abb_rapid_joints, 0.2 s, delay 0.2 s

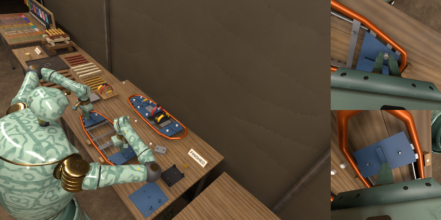R joints 90 39 -72 124 -142 130 142, 428 -140 878, 0 0 -100, -96 27 0, 0. L joints 128 55 -118 124 124 -91 95, 444 242 874, -1 0 -100, -6 100 0, 15. Torso joints 204. Base. Camera -77 -744 1829, 64 45 -62, 65 -75 12
T_ROB_R: MoveAbsJ [89.6,38.7,-72.3,123.9,-141.9,129.7,141.6], vmax, fine, tool0;
T_ROB_R: g_MoveTo 0.0;
T_ROB_L: MoveAbsJ [128.2,54.8,-118.0,123.6,123.9,-90.8,95.0], vmax, fine, tool0;
T_ROB_L: g_MoveTo 14.7;
Set_torso [204.4];
Set_base [0.0,0.0,0.0];

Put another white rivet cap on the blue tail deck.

T_ROB_R: MoveAbsJ [89.1,38.8,-72.5,123.8,-142.1,129.2,141.7], vmax, fine, tool0;
T_ROB_L: MoveAbsJ [128.1,54.7,-117.9,123.5,123.9,-90.7,94.9], vmax, fine, tool0;
T_ROB_L: g_MoveTo 26.7;
